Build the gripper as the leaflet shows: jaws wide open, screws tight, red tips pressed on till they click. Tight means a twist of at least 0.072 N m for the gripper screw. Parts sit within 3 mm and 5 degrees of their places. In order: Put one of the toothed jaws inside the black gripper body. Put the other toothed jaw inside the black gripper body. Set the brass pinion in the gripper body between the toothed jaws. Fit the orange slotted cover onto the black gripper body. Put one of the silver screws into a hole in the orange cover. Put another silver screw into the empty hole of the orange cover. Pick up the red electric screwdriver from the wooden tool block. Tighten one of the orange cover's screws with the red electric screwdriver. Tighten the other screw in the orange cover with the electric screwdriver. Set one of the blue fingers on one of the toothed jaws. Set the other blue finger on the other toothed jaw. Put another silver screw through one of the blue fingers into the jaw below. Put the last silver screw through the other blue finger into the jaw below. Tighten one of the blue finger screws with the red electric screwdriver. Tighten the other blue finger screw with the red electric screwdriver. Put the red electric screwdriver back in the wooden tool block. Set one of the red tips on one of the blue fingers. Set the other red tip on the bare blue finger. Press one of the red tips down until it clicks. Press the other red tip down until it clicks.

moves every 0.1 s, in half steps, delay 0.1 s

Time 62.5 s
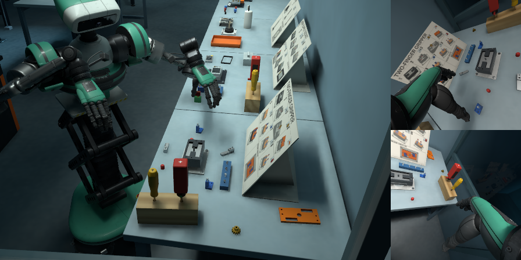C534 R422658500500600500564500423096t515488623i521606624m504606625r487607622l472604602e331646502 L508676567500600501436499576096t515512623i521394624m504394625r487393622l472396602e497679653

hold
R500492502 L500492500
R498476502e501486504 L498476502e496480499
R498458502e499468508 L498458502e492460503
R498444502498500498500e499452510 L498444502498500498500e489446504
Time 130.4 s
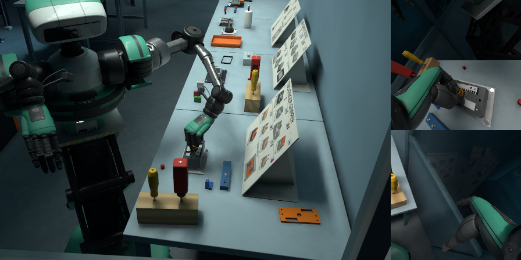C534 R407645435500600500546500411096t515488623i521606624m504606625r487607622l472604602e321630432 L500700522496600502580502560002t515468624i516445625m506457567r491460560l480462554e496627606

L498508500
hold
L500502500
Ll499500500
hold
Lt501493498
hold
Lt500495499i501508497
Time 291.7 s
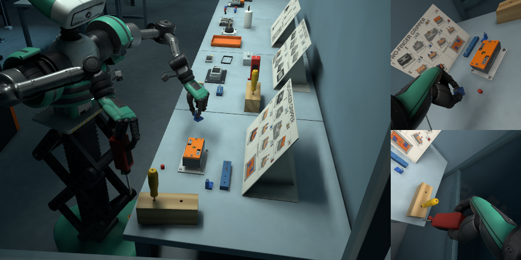C534 R451647449487595472591500458037t513518624i522570625m507571626r490543556l479537554e357612438 L502690563500600500424500564001t515467624i517445626m507456568r490460561l480462555e463638662

L497480441500542500500e534504462
L495490435500540500500
L494496432498540500500
L494498430498542500500
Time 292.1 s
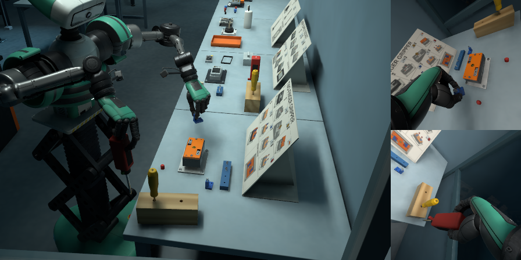C534 R451647449487595472591500458037t513518624i522570625m507571626r490543556l479537554e357612438 L501686551500600501445500584001t515467624i517445626m507456568r490460561l480462555e470640654

L496498431498542500500
L496500431500540500500
L496500431500540500500
L494504430500540500500
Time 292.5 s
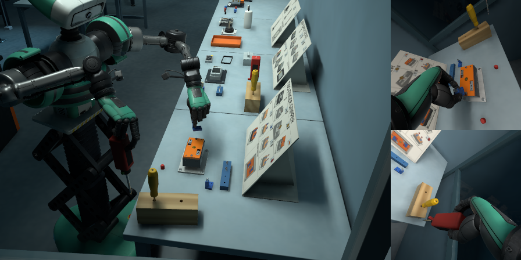C534 R451647449487595472591500458037t513518624i522570625m507571626r490543556l479537554e357612438 L500686536500600500472500596001t515467624i517445626m507456568r490460561l480462555e477643642

L496506431498540498500
L496508433498540498500
L495510437498540500500
L495520453500530500500
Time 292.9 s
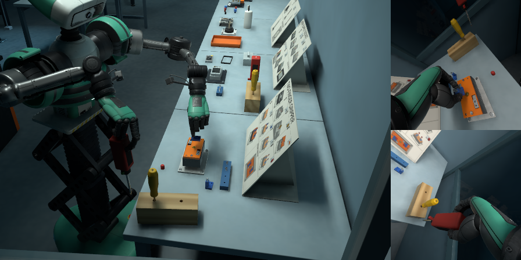C534 R451647449487595472591500458037t513518624i522570625m507571626r490543556l479537554e357612438 L500687522501600500501500600001t515467624i517445626m507456568r490460561l480462555e482646627

L498528471500516500500e503508468
L499522490498506500500
hold
hold
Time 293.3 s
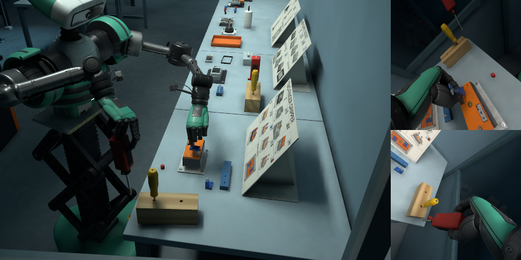C534 R451647448487595472591500458037t513518624i522570625m507571626r490543556l479537554e357612438 L499692515500600500516500599001t515467624i517445626m507456568r490460561l480462555e483648619

L500500502
hold
hold
hold
